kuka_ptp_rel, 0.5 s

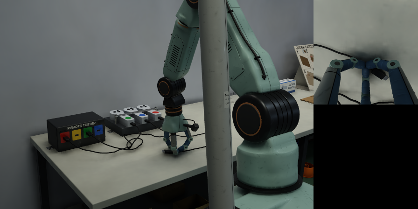R joints 3 24 124 -14 25 -62, 363 -49 2, -4 -11 -99, 31 94 -12, 2, tips 0 -10 134, 7 5 135, -7 4 135. Torso joints 258. Base. Camera -528 681 525, 78 -56 -29, -58 -82 1

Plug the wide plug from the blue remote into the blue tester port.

PTP_REL {A1 0.01, A2 -0.04, A3 0.06, A4 -0.01, A5 -0.04, A6 0.00}
GRIP(29.0)
SET_thumb({thumb_x 0.0, thumb_y 24.3, thumb_z -22.3})
SET_index({index_x -26.0, index_y -15.6, index_z -38.1})
SET_middle({middle_x 26.9, middle_y -14.5, middle_z -38.1})
